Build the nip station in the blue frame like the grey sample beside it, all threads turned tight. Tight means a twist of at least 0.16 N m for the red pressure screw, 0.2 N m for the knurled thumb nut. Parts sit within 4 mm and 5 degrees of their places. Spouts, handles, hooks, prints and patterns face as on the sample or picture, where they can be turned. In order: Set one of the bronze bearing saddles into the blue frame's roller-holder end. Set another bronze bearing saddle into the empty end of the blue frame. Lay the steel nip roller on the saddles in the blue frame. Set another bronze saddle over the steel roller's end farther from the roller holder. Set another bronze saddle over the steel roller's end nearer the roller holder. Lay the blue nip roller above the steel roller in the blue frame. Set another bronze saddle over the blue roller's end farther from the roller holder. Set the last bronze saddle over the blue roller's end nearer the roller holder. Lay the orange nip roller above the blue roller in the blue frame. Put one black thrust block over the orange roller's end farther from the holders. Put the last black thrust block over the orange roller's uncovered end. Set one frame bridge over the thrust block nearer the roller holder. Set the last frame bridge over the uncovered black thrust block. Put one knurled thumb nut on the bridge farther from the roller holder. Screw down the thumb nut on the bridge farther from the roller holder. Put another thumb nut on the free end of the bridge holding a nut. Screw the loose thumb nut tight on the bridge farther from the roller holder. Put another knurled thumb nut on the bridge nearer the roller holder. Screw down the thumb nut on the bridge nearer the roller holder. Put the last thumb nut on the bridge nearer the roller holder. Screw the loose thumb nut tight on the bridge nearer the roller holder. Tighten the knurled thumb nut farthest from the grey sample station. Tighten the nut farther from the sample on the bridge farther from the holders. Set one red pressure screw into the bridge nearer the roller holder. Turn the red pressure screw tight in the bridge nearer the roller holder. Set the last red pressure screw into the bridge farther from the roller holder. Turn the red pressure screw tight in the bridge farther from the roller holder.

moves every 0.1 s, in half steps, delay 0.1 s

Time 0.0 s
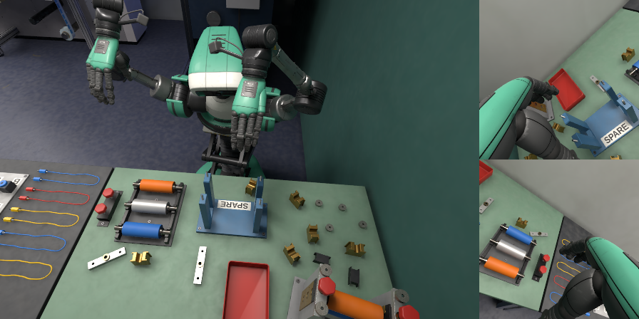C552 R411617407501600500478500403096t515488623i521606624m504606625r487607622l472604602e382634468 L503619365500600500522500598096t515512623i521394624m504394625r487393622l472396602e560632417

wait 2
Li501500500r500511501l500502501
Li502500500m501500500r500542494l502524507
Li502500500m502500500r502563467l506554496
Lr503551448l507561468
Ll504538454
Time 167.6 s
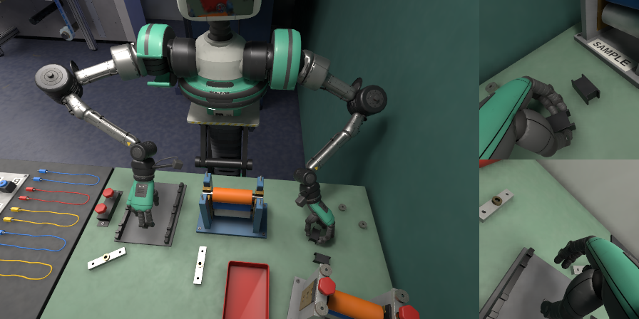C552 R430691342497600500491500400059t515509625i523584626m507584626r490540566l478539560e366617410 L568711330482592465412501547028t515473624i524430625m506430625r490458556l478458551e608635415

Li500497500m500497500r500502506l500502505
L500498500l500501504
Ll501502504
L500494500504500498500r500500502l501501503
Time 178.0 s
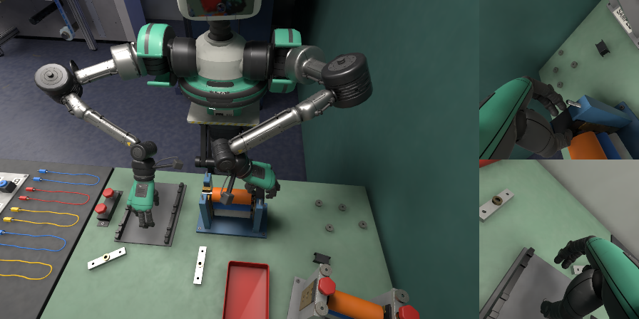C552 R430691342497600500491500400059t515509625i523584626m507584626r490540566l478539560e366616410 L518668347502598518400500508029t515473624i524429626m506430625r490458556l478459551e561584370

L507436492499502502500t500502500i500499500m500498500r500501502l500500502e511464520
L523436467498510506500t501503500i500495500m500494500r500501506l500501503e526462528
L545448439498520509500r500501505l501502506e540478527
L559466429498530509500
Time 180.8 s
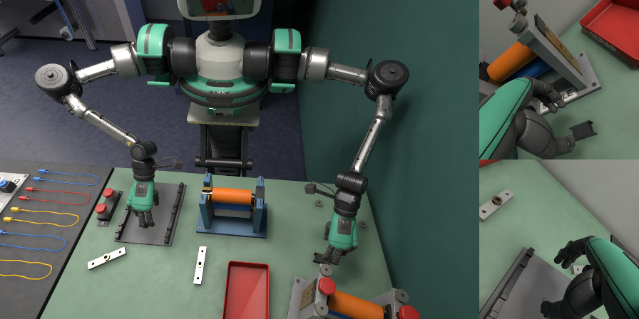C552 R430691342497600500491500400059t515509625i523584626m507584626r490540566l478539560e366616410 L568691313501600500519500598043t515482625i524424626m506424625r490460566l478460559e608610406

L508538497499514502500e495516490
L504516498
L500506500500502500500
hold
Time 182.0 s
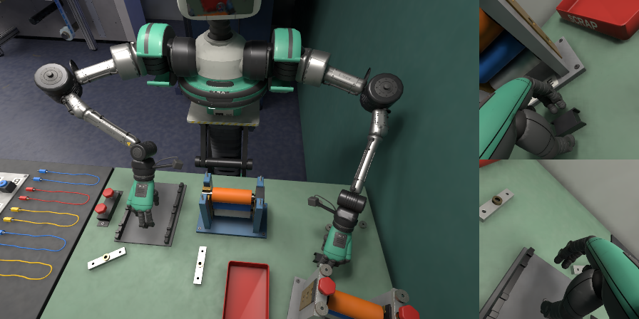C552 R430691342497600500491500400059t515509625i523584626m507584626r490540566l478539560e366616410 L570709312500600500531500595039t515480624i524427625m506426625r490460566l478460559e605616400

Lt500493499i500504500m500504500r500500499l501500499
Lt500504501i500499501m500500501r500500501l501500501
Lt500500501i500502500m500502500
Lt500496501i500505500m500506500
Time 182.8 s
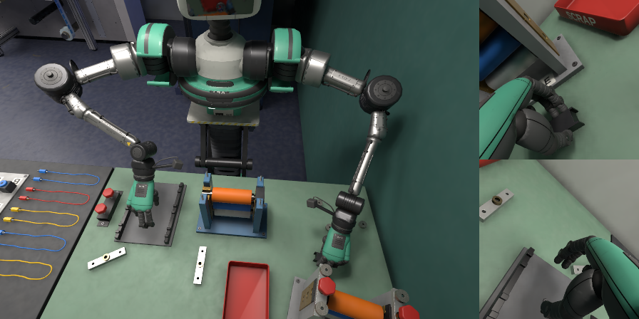C552 R430691342497600500491500400059t515509625i523584626m507584626r490540566l478539560e366616410 L570711312500600500531500595024t515474625i524434626m506435626r490460566l479461560e605616400

Lt502479493i499508497m500507496r500500497
Lt502478493i499510497m500510497l500500497
Li499511497m500511496r500500497
Lr500500497l501500498
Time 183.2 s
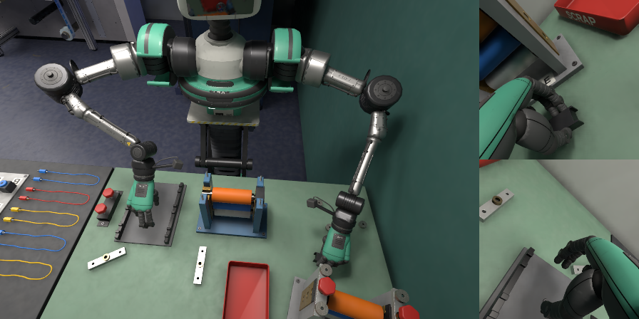C552 R430691342497600500491500400059t515509625i523584626m507584626r490540566l478539560e366616410 L570711312500600500531500595022t516471624i524434625m506434625r490460563l479460557e605617400

Lr500500497l501499498
Lr500500497l500499498
hold
L500496500r500499497l500500498
L500486500500502500500
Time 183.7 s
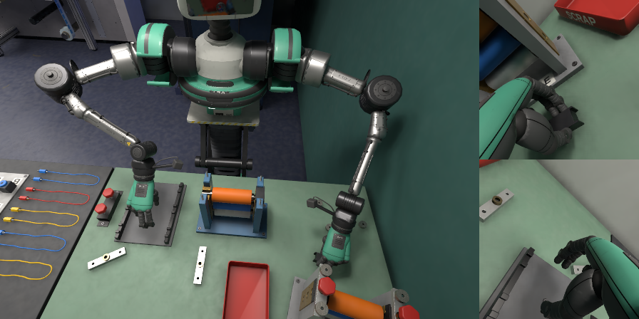C552 R430691342497600500491500400059t515509625i523584626m507584626r490540566l478539560e366616410 L570711312500600500531500595022t515471624i524434625m507434625r491460559l479459554e605617400

L499474502l500499498
L495460503500508500500
L492450503500512500500r499499499l500499498
L489444504500516500500
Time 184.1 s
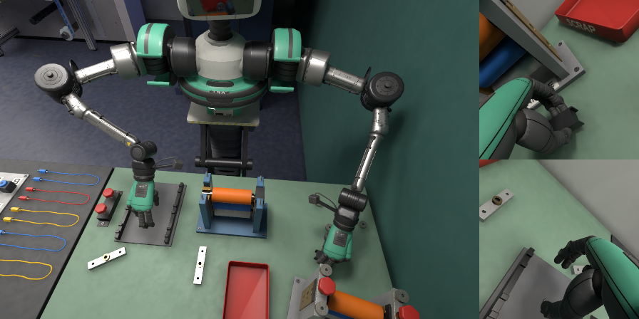C552 R430691342497600500491500400059t515509625i523584626m507584626r490540566l478539560e366616410 L570705313500600500535500594022t515471624i524434625m507434625r491459557l478459552e606615402

L488438505500520500500
L482422508500526500500r500499499
L478404510500532500500
L475394510500536500500
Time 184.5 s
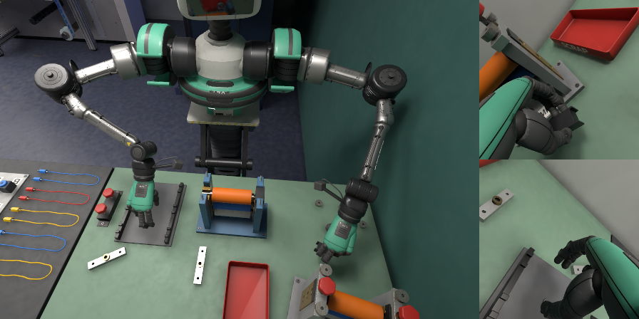C552 R430691342497600500491500400059t515509625i523584626m507584626r490540566l478539560e366616410 L566690314500600499550500587022t515471624i524434625m507434625r490458556l478458551e608613406

L471392512502540501500e505478507
L464396514502540501500e500478497
L456402517502538501500e497482492
L445414521502538501500e492482488
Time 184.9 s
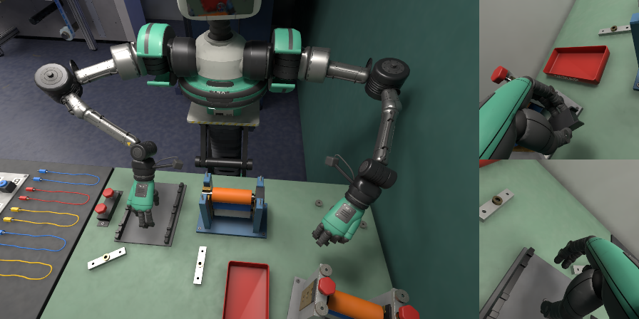C552 R430691342497600500491500400059t515509625i523584626m507584626r490540566l478539560e366616410 L559668317500600499573501569022t515471624i524434625m507434625r490458556l478458551e609608409

L432422526500540500500
L420436531501538498500
L410450536501538498500
L402462540502536501500
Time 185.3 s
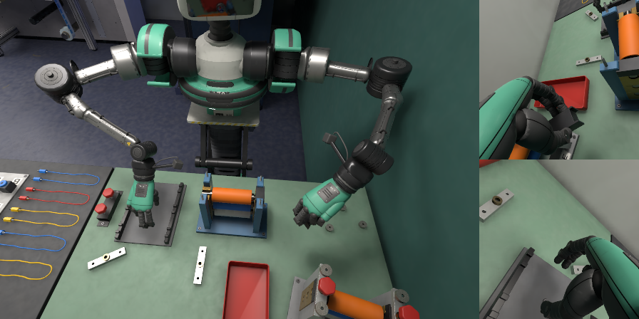C552 R430691342497600500491500400059t515509625i523584626m507584626r490540566l478539560e366616410 L544652323500600499589500545022t515471624i524434625m507434625r490458556l478458551e608605405

L398474542502532501500e478478465
L398486542500530500500
L397494543500528500500
L395500542502526501500
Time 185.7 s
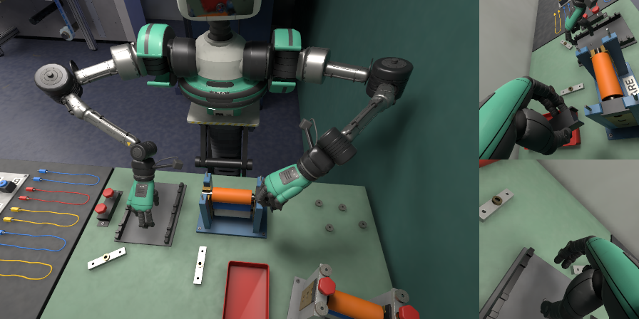C552 R430691342497600500491500400059t515509625i523584626m507584626r490540566l478539560e366616410 L522648332500600499598500521022t515471624i524434625m507434625r490458556l478458551e603601397

L395502542500526503500e460486452
L395504542500524503500e455486451
L397506543499522502500e448486450
L397510543500520500500e441486449
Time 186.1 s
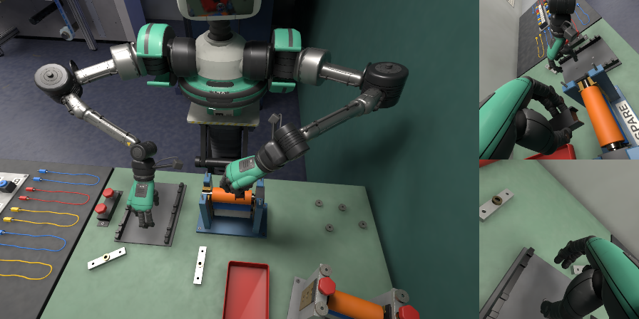C552 R430691342497600500491500400059t515509625i523584626m507584626r490540566l478539560e366616410 L499648341500600500600500503022t515471624i524434625m507434625r490458556l478458551e594598386

L401520541500516500500e441496452
L415528535500508503500e445498460
L434536528
L462534517499500502500
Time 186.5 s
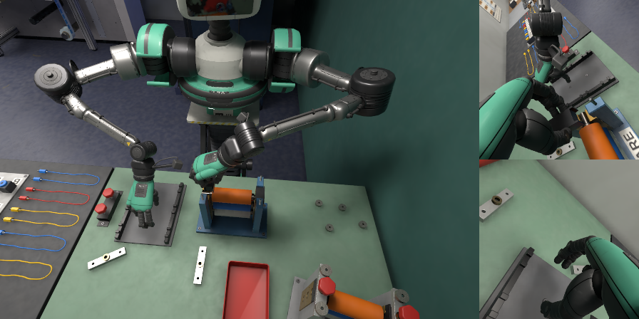C552 R430691342497600500491500400059t515509625i523584626m507584626r490540566l478539560e366616410 L479654349500600500600500493022t515471624i524434625m507434625r490458556l478458551e581596376

L482526508
L495514503
hold
L500498500
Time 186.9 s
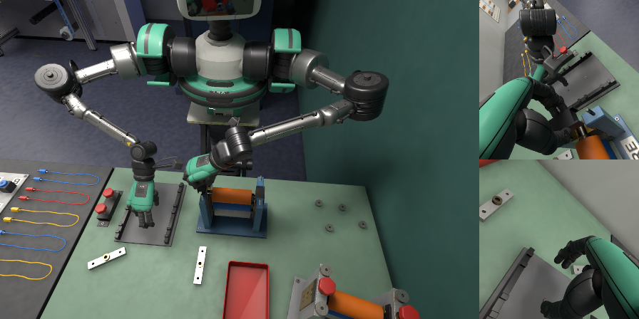C552 R430691342497600500491500400059t515509625i523584626m507584626r490540566l478539560e366616410 L475659351499600500600500493022t515471624i524434625m507434625r490458556l478458551e577597373

hold
L500498500
L502502501
L504506501t503479493
L506510502
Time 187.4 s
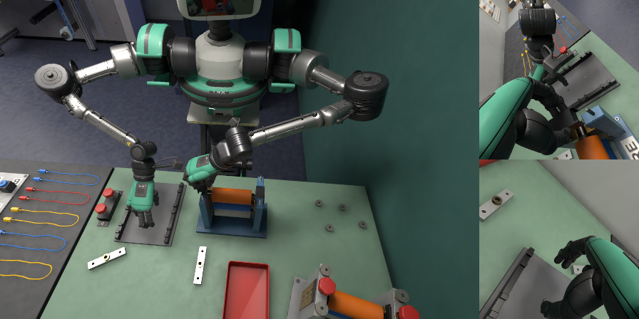C552 R430691342497600500491500400059t515509625i523584626m507584626r490540566l478539560e366616410 L475659351499600499600501493022t515471624i524434625m507434625r490458556l478458551e577597373

L503510503
L502508501
L500508500501500498500
L500510500
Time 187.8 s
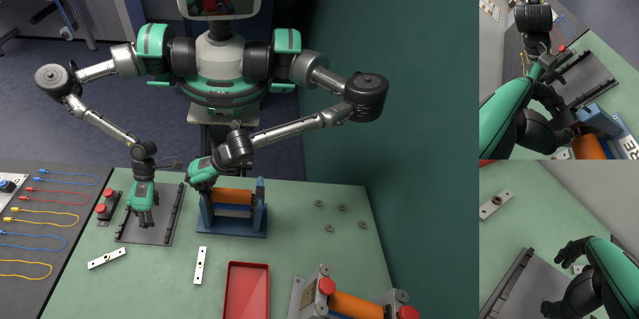C552 R430691342497600500491500400059t515509625i523584626m507584626r490540566l478539560e366616410 L476662351499600499600501493022t516471624i524434625m507434625r490458556l478458551e578599373

L500510500
L500512500
L500510500
L500510500
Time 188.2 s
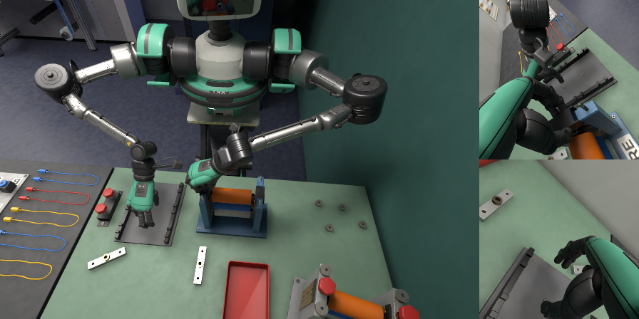C552 R430691342497600500491500400059t515509625i523584626m507584626r490540566l478539560e366616410 L476664351500600500600500493022t516471624i524434625m507434625r490458556l478458551e577600373

L500510500
L500510500
L500510500
L500508500e496496499
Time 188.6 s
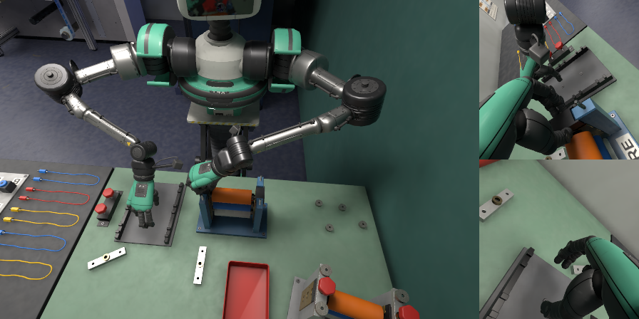C552 R430691342497600500491500400059t515509625i523584626m507584626r490540566l478539560e366616410 L476667351500600500600500493022t516471624i524434625m507434625r490458556l478458551e577601373

hold
hold
L500502500
hold
R497498497t500503500i500497500m500496500 Lt501486496i499507498m499506498
